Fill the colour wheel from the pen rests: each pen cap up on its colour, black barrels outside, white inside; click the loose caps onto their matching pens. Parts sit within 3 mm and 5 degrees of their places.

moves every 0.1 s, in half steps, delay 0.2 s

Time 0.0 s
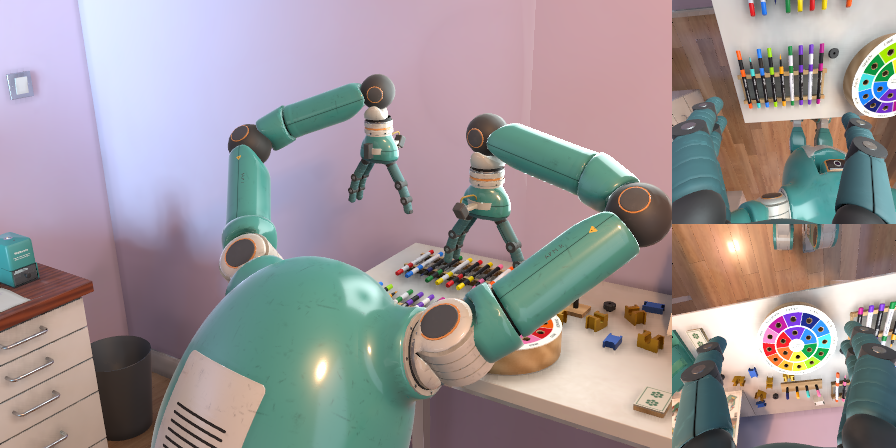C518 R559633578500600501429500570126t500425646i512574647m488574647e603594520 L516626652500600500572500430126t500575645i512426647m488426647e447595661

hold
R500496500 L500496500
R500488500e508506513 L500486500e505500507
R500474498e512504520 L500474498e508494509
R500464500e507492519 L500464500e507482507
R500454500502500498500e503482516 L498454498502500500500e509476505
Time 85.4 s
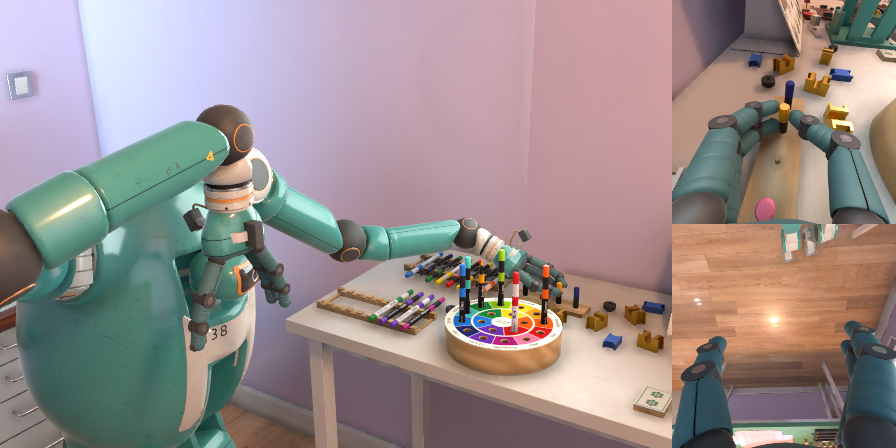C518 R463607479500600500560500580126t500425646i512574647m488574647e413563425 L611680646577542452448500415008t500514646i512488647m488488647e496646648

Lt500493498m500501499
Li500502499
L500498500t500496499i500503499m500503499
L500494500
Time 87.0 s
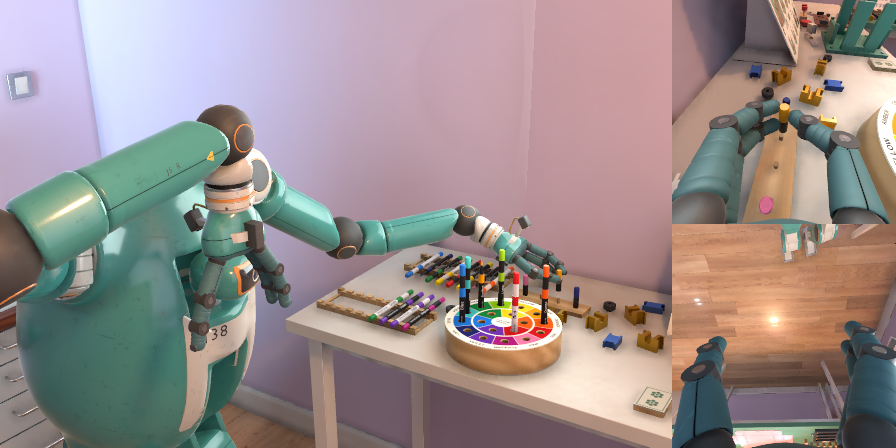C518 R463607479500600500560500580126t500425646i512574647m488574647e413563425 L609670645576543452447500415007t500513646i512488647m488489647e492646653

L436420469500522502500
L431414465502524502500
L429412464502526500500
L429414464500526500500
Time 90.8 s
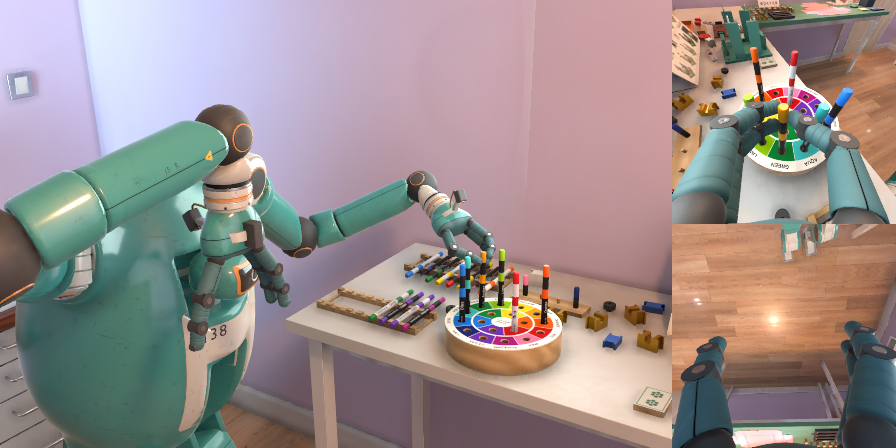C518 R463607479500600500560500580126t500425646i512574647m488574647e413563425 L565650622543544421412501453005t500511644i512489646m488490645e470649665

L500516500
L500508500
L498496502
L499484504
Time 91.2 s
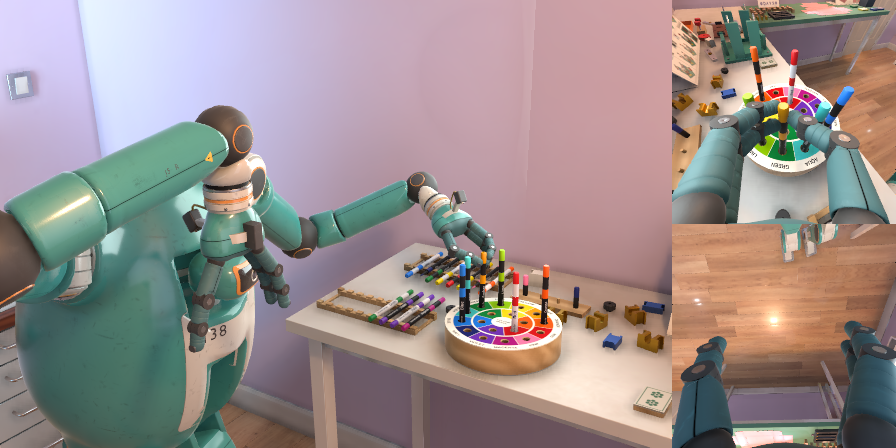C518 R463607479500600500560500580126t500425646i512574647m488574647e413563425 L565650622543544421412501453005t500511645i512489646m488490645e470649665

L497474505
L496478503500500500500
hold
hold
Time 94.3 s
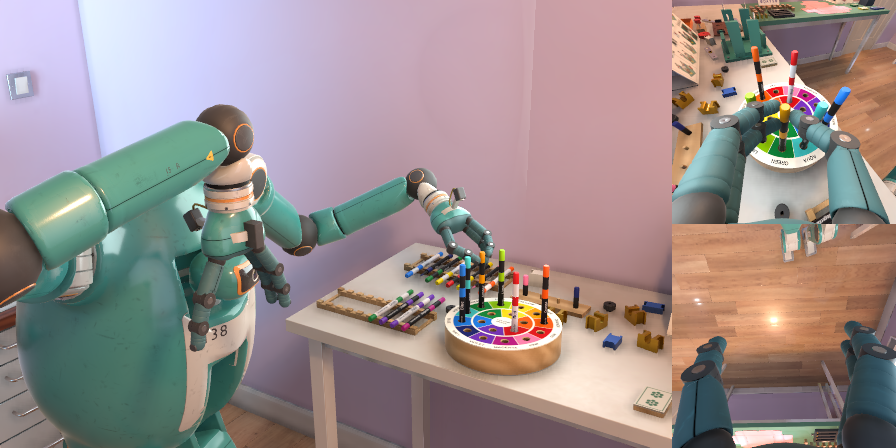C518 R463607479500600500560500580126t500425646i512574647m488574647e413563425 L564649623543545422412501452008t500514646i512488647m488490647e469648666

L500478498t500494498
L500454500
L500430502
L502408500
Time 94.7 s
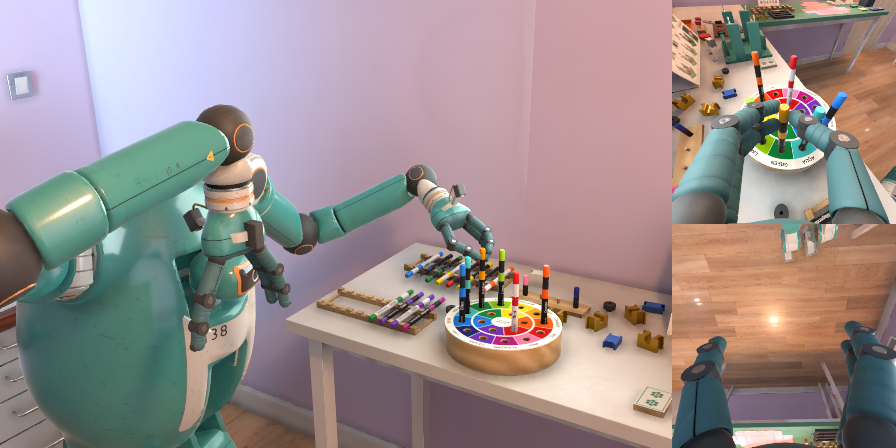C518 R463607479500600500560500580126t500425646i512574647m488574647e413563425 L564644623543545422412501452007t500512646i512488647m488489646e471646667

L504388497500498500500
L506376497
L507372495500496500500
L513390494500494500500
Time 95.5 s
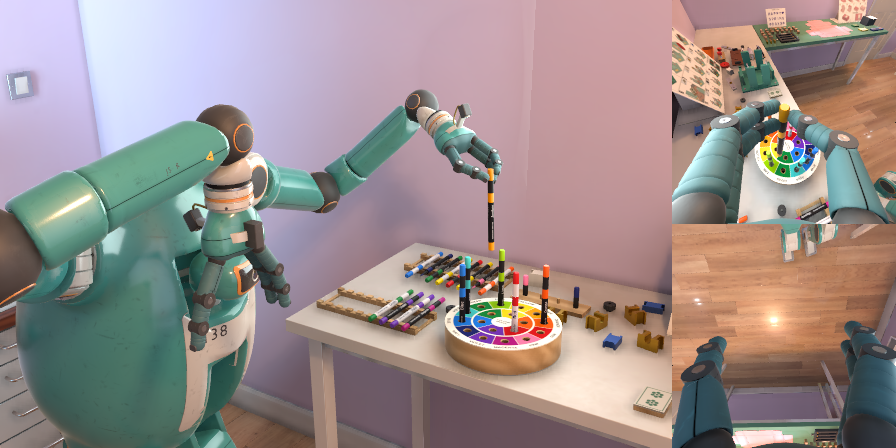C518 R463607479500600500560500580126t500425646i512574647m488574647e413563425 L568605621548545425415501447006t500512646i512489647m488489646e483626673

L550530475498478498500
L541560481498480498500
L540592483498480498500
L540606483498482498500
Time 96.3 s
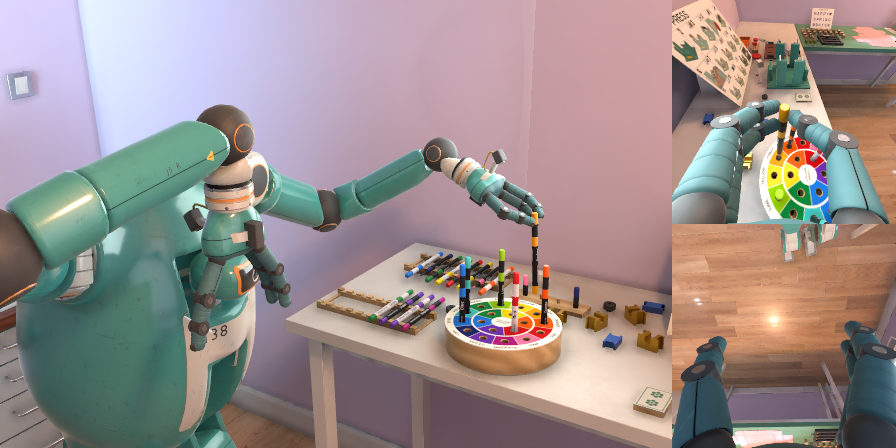C518 R463607479500600500560500580126t500425646i512574647m488574647e413563425 L588630611569543441435500424006t500512646i512489647m488489646e484637667

hold
L502502500
L500500500
hold
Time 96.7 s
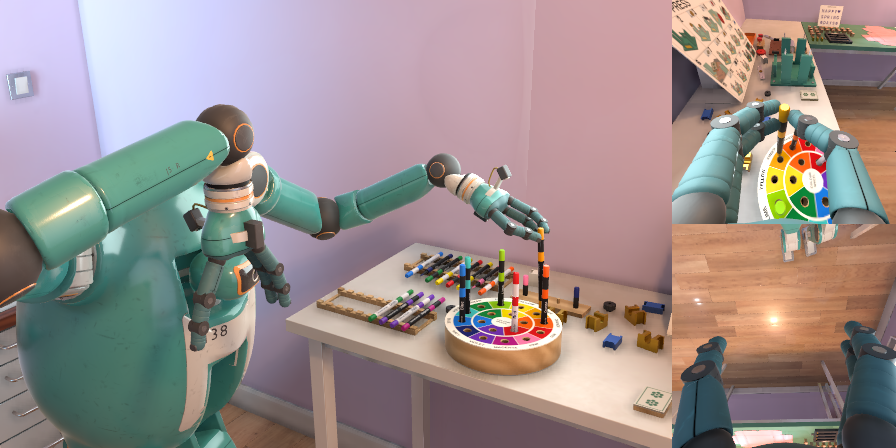C518 R463607479500600500560500580126t500425646i512574647m488574647e413563425 L590634611570543443437500422006t500512646i512489647m488489646e484639665

hold
L498502502501500504500
L498504502502500510500
L498508502
L500510500501500504500
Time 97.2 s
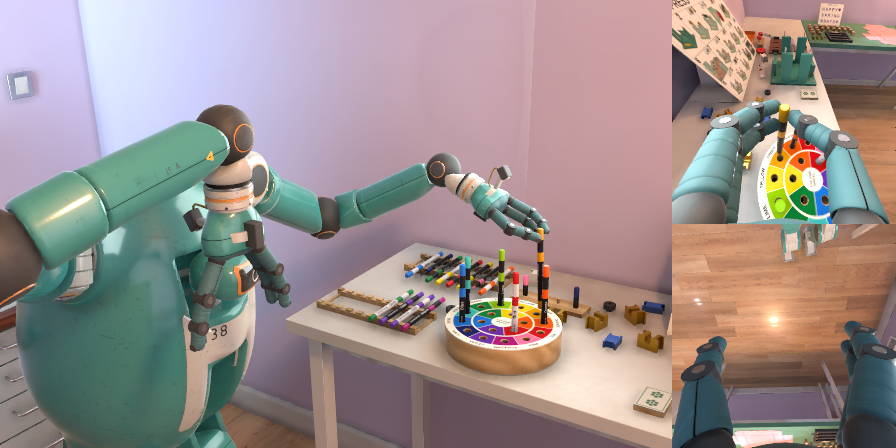C518 R463607479500600500560500580126t500425646i512574647m488574647e413563425 L590634611569545443437498422006t500512646i512489647m488489646e485638666

L500516500
L500516500
L500516500
L500514500
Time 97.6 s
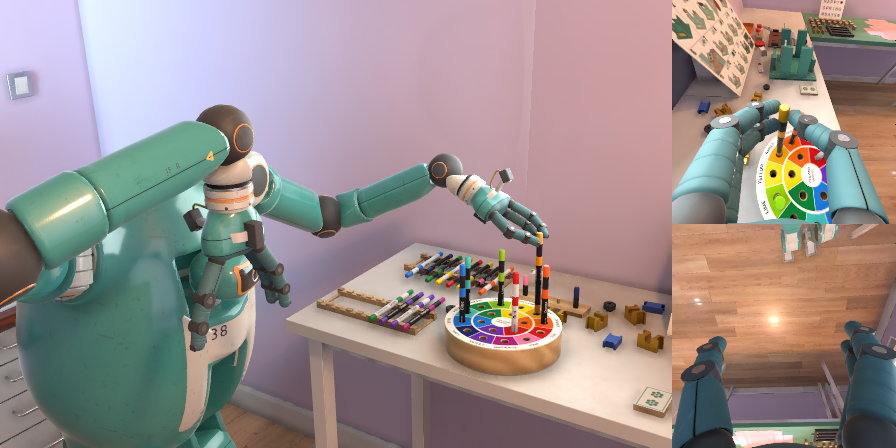C518 R463607479500600500560500580126t500425646i512574647m488574647e413563425 L590637611568547443437497422006t500512646i512489647m488489646e484639666

hold
L500504500
hold
hold
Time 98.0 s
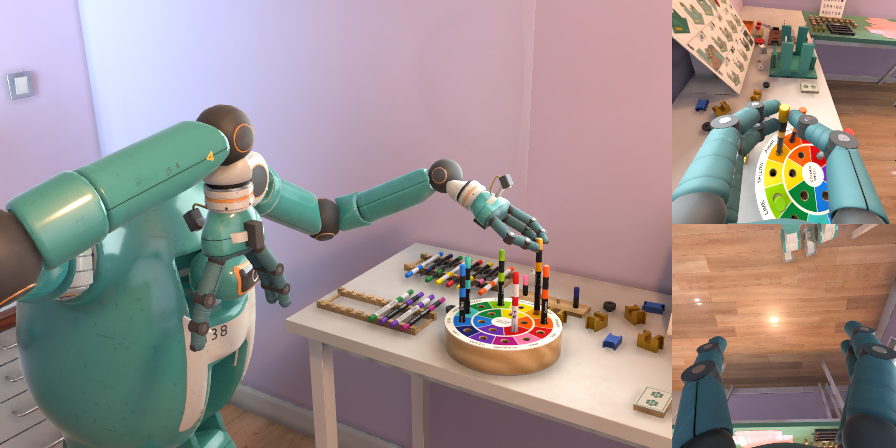C518 R463607479500600500560500580126t500425646i512574647m488574647e413563425 L590639611568547443437497422006t500512646i512489647m488489646e484639665

L500514500
L500530500
L498538500
L500536500
L500530500
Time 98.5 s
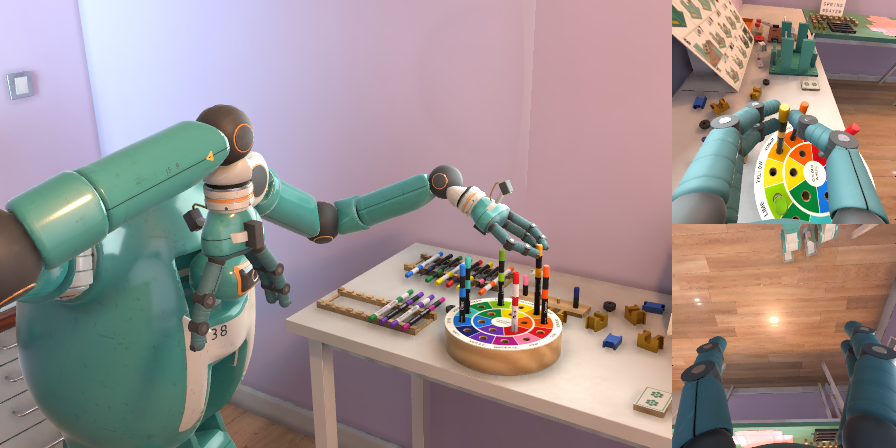C518 R463607479500600500560500580126t500425646i512574647m488574647e413563425 L590644611568547443437497423006t500512646i512489647m488489646e482642664

L500524500
L500512502
hold
L500502500
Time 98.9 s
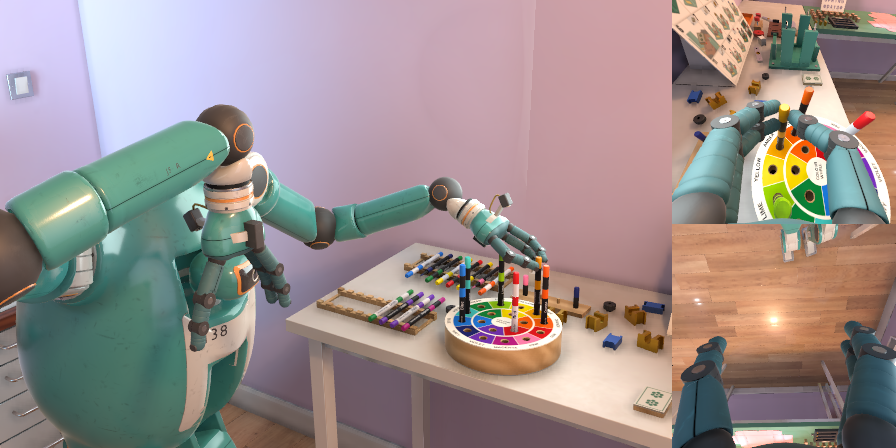C518 R463607479500600500560500580126t500425646i512574647m488574647e413563425 L590649611568546443437498423006t500512646i512489647m488489646e481644663

hold
Lt500496499i500504499
L500500500t500499500i500501500m500501500
L500498500t500501500i500499500m500499500
L500494500t500502500i500498500m500498500
L500490500t500503500i500497500m500496500
L500478500t500504500i500496500m500495500
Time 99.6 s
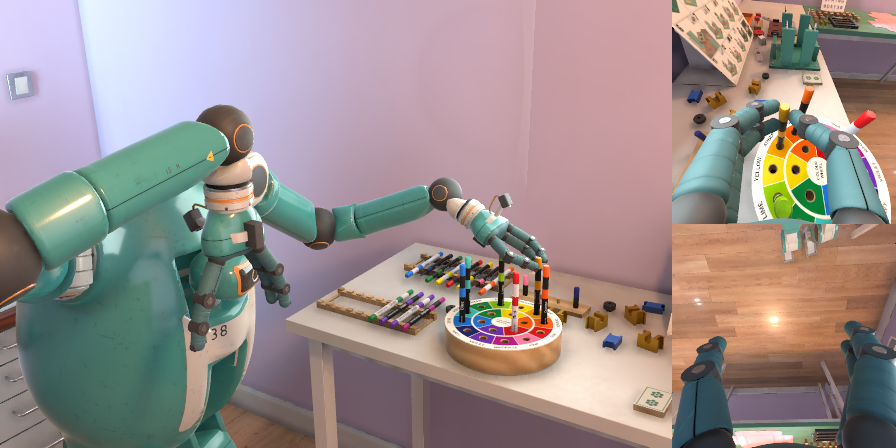C518 R463607479500600500560500580126t500425646i512574647m488574647e413563425 L589649611568547443437497422009t500514646i512487648m488488646e481644663

L500466500i500496499m500497500
L498456502t500502499i500498499
L497454505504500499500t500500499
L490464512508502497500
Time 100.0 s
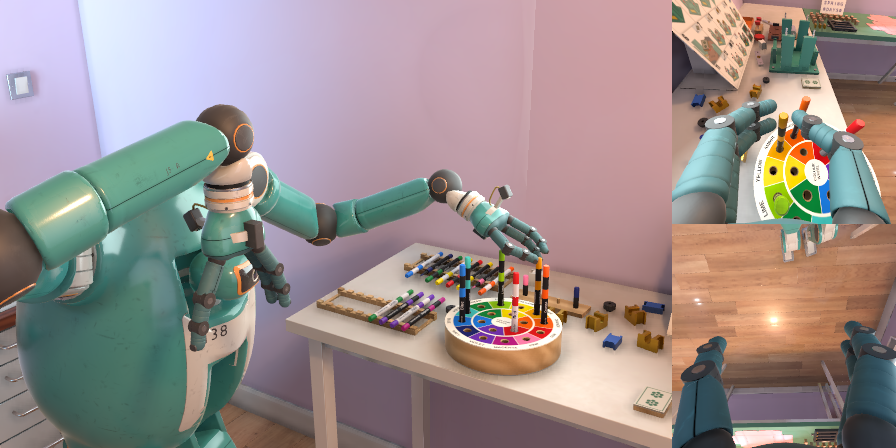C518 R463607479500600500560500580126t500425646i512574647m488574647e413563425 L589642611568547443437497422017t500518646i512483647m488484646e483641665

L482478525513506496500
L461492554529512491500
L441500579542518486500
L431508591548524485500
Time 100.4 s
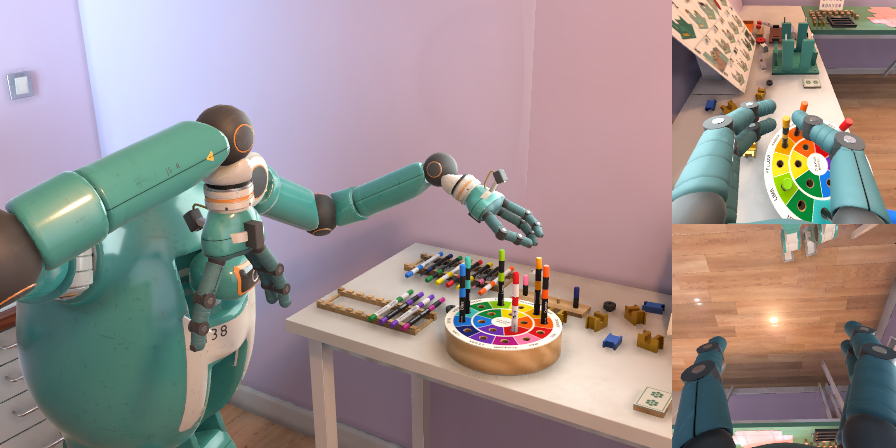C518 R463607479500600500560500580126t500425646i512574647m488574647e413563425 L585637618568551446434510426016t500517645i512483647m488484646e479636670

L429514594550526485500
L433528591551526487500
L436544586547526490500
L436554584545528490500
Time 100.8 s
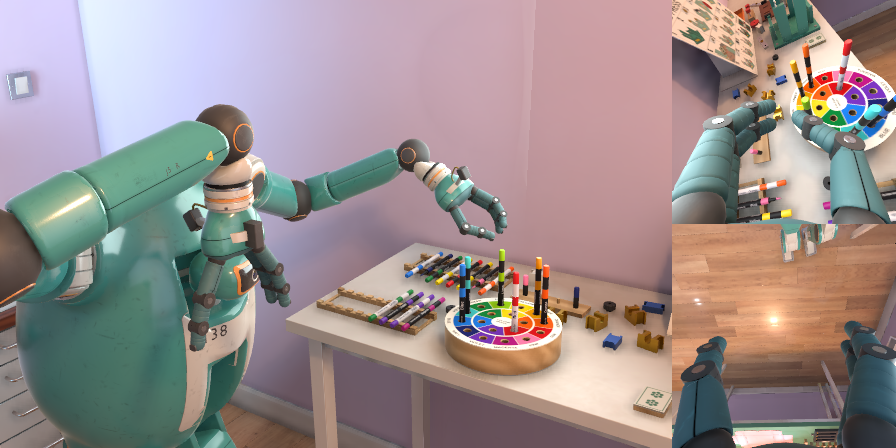C518 R463607479500600500560500580126t500425646i512574647m488574647e413563425 L570641638565561455425541449016t500517645i512483647m488484646e464631679

L436556586545528492500
L436554586545528492500
L438554586546530494500
L438554584544532496500
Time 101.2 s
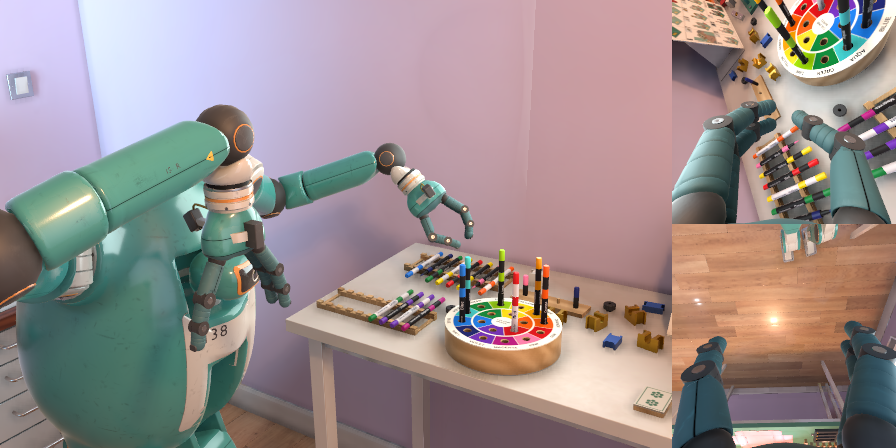C518 R463607479500600500560500580126t500425646i512574647m488574647e413563425 L556652657561571464421559482016t500517645i512483647m488484646e448630682

L438554584542532497500
L436554586542534497500
L438554586542534499500
L441552579539532501500
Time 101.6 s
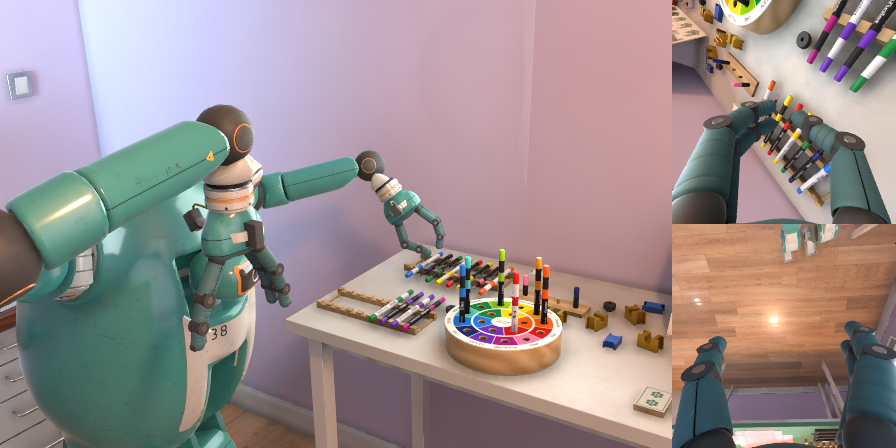C518 R463607479500600500560500580126t500425646i512574647m488574647e413563425 L542664676556579474424561521016t500517645i512483647m488484646e436629683

L447550570535530500500
L466542547522520500500
L483532521511510502500
L495526507504504501500
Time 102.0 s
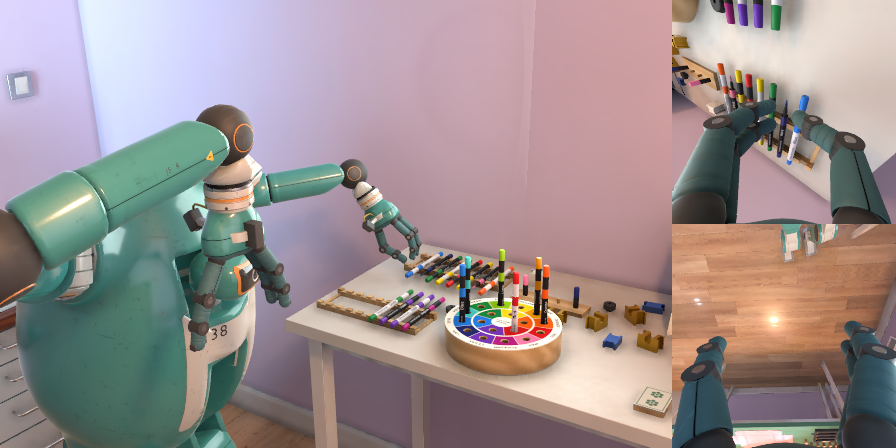C518 R463607479500600500560500580126t500425646i512574647m488574647e413563425 L531675691552584482431553549016t500517645i512483647m488484646e429628682

L498524502
L500514500502500500500
L500504500
hold
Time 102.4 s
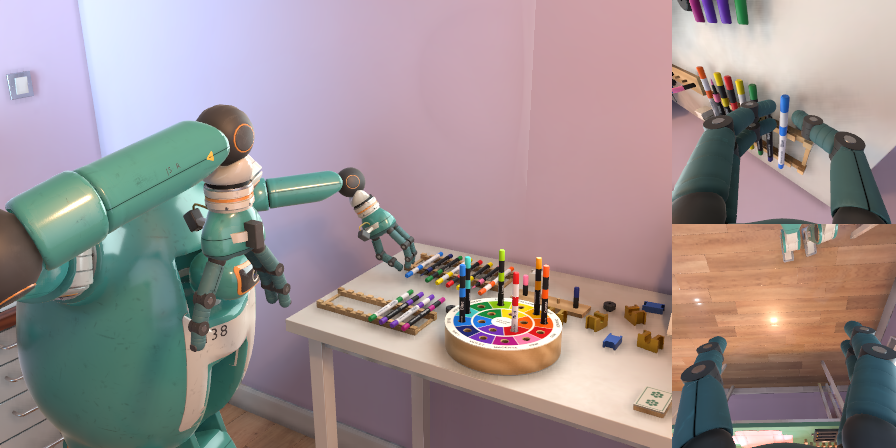C518 R463607479500600500560500580126t500425646i512574647m488574647e413563425 L530680692551584483432552552016t500517645i512483647m488484646e429629681

hold
L506508499
L511516496
L513520496
L511520496
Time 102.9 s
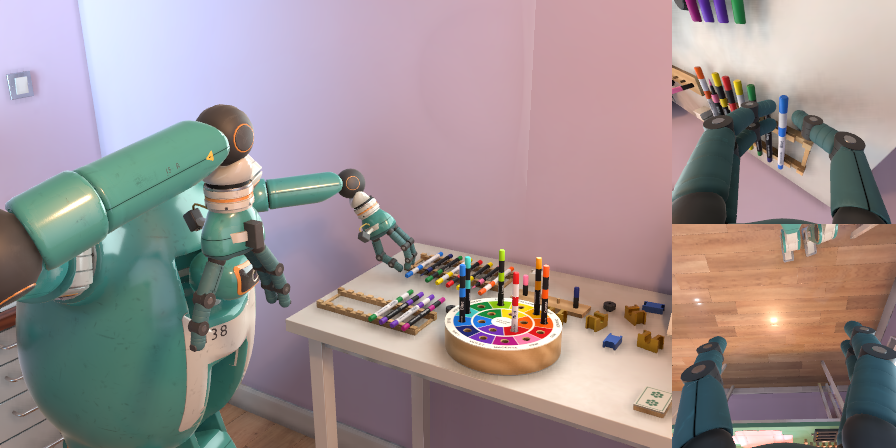C518 R463607479500600500560500580126t500425646i512574647m488574647e413563425 L531681692551584483432552552016t500517645i512483647m488484646e430630681

L509514496
L506510497
hold
hold
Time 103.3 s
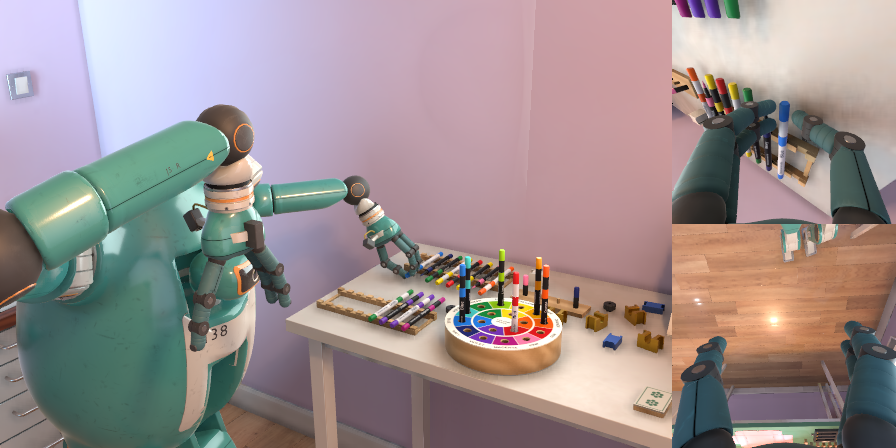C518 R463607479500600500560500580126t500425646i512574647m488574647e413563425 L533684691551584483432552552016t500517645i512483647m488484646e432632680

hold
Lt500496501i500505500m500505500
hold
Lt500496500i500505500m500505500
Lt500499500i500506500m500500499
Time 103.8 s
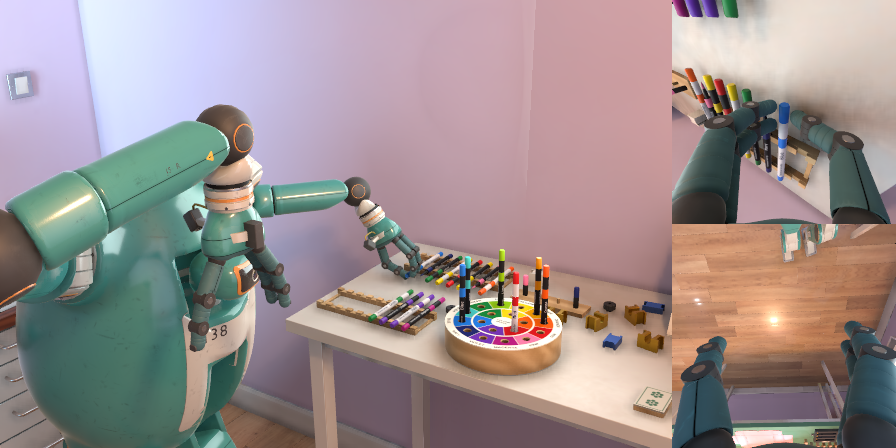C518 R463607479500600500560500580126t500425646i512574647m488574647e413563425 L533685691551584483432551552010t500514646i512486647m488487647e432632680

Lt500497499i500502499m500502499
Lt500494497i500504498m500504498
Lt500492496m500506498
Lt500493497i500505498
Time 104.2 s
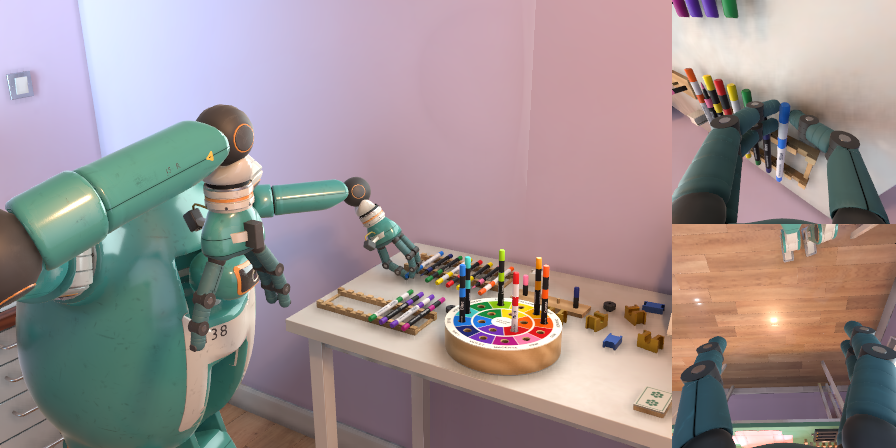C518 R463607479500600500560500580126t500425646i512574647m488574647e413563425 L533685691551584483432551552008t500513646i512488647m488487646e432632680

L500492500
L500476500
L502460498498498500500
L503446493496496499500
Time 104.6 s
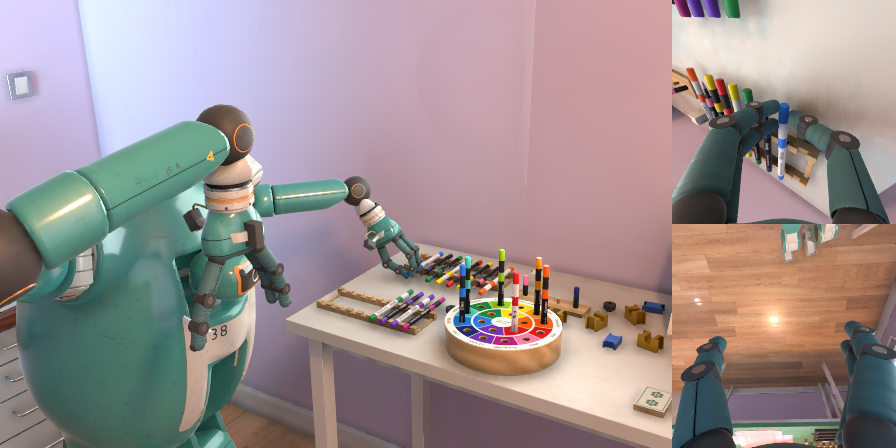C518 R463607479500600500560500580126t500425646i512574647m488574647e413563425 L533682691551584483432551552007t500512645i512488647m488488646e432631681

L508438478489492498500
L516432452477482496500
L522426431464474494500
L524424419458470493500
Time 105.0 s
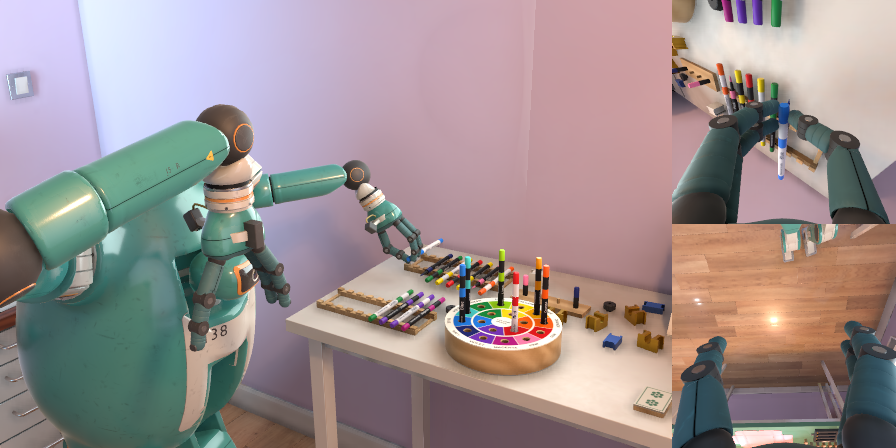C518 R463607479500600500560500580126t500425646i512574647m488574647e413563425 L535669685554582480429557542007t500512645i512488647m488488646e431628682

L527422414454470494500
L529420414452472494500
L529420414451474497500
L527420414451474499500
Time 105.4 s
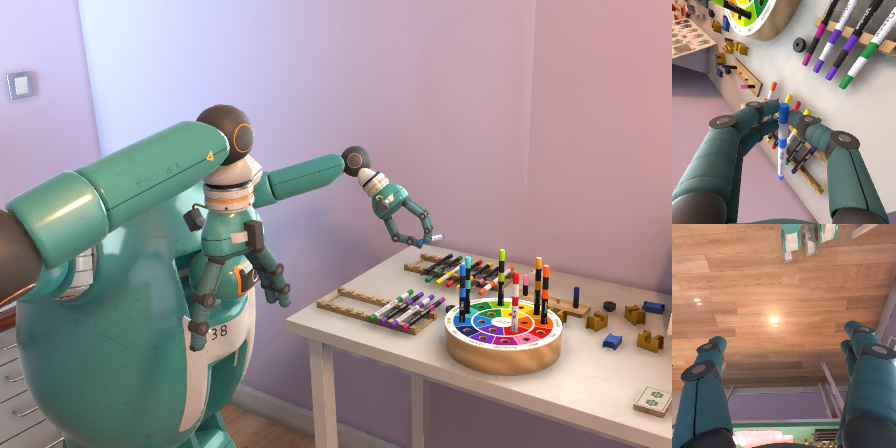C518 R463607479500600500560500580126t500425646i512574647m488574647e413563425 L541652667563571467427568505007t500512645i512488647m488488646e433630682

L527420414451476499500
L527420414449478499500
L527418414447480501500
L527418414448482503500e545498502
